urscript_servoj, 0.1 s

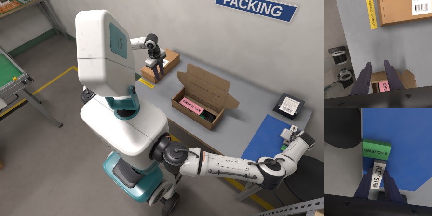R joints 83 65 -108 53 -67 38 -20, 603 -606 21, 53 -2 -85, 2 100 0, 29. L joints 99 44 -84 104 -85 97 -32, 465 191 200, 9 -1 -100, 100 -4 9, 34. Torso joints 323. Base. Camera -110 -385 976, 40 43 -81, 62 -78 -10
servoj([1.4502, 1.1355, -1.8798, 0.9209, -1.1607, 0.6652, -0.3413]) # right
rq_move(197) # right
servoj([1.7264, 0.7679, -1.4746, 1.8218, -1.4855, 1.6922, -0.5540]) # left
rq_move(187) # left
set_torso([0.323])
set_base([0.000, 0.000, 0.0000])

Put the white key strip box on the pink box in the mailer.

servoj([1.5139, 1.1659, -1.8858, 0.9680, -1.2106, 0.7090, -0.3024]) # right
rq_move(202) # right
servoj([1.7265, 0.7697, -1.4742, 1.8239, -1.4853, 1.6920, -0.5536]) # left
set_base([0.000, 0.000, -0.0001])
